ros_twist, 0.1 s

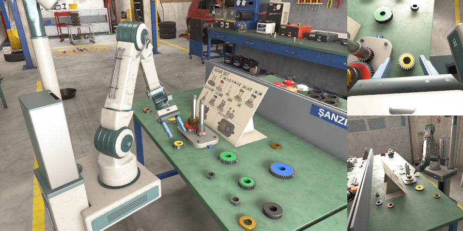R 381 33 67, 1 -70 -71, -100 -1 0, 71. Base. Camera -276 -767 644, 56 70 -43, 77 -63 -2

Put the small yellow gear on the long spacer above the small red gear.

twist: {linear: {x: -0.009, y: -0.044, z: -0.012}, angular: {x: 0.00, y: 0.00, z: 0.00}}
gripper: {position: 0.071}
cmd_vel: {linear: {x: 0.000, y: 0.000}, angular: {z: 0.00}}
